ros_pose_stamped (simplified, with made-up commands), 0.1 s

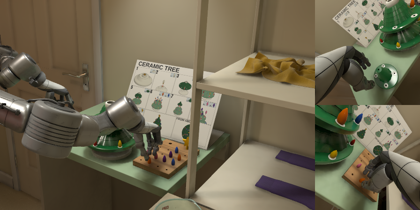R 689 -329 56, 14 -11 -98, 90 42 8, 19, tips 16 33 134, 26 68 136, 7 68 136, -11 43 71. L 515 46 109, 1 0 -100, -100 0 -1, 44, tips 14 -21 134, 25 -81 135, 7 -81 135, -11 -44 71. Base. Camera 86 -1229 655, 54 76 -36, 82 -57 2
right_pose: {position: {x: 0.6887, y: -0.3293, z: 0.0561}, orientation: {x: 0.539, y: 0.838, z: -0.007, w: 0.087}}
right_gripper: {position: 0.0187}
right_thumb: {thumb_x: 0.0157, thumb_y: 0.0331, thumb_z: 0.1342}
right_index: {index_x: 0.0260, index_y: 0.0678, index_z: 0.1356}
right_middle: {middle_x: 0.0067, middle_y: 0.0681, middle_z: 0.1356}
right_ring: {ring_x: -0.0107, ring_y: 0.0433, ring_z: 0.0710}
left_pose: {position: {x: 0.5146, y: 0.0457, z: 0.1091}, orientation: {x: -0.707, y: 0.708, z: -0.003, w: 0.001}}
left_gripper: {position: 0.0441}
left_thumb: {thumb_x: 0.0137, thumb_y: -0.0207, thumb_z: 0.1340}
left_index: {index_x: 0.0255, index_y: -0.0811, index_z: 0.1355}
left_middle: {middle_x: 0.0067, middle_y: -0.0809, middle_z: 0.1355}
left_ring: {ring_x: -0.0107, ring_y: -0.0435, ring_z: 0.0713}
base: {forward: 0.0000, left: 0.0000, turn_left: 0.000}

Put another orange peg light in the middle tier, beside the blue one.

right_pose: {position: {x: 0.6883, y: -0.3289, z: 0.0397}, orientation: {x: 0.539, y: 0.838, z: -0.007, w: 0.088}}
right_gripper: {position: 0.0190}
right_index: {index_x: 0.0259, index_y: 0.0673, index_z: 0.1356}
right_middle: {middle_x: 0.0067, middle_y: 0.0676, middle_z: 0.1355}
right_ring: {ring_x: -0.0107, ring_y: 0.0433, ring_z: 0.0711}
left_pose: {position: {x: 0.5147, y: 0.0458, z: 0.1090}, orientation: {x: -0.707, y: 0.708, z: -0.003, w: 0.001}}
left_thumb: {thumb_x: 0.0137, thumb_y: -0.0203, thumb_z: 0.1338}
left_middle: {middle_x: 0.0067, middle_y: -0.0811, middle_z: 0.1355}
left_ring: {ring_x: -0.0107, ring_y: -0.0435, ring_z: 0.0714}
base: {forward: 0.0000, left: 0.0001, turn_left: 0.000}
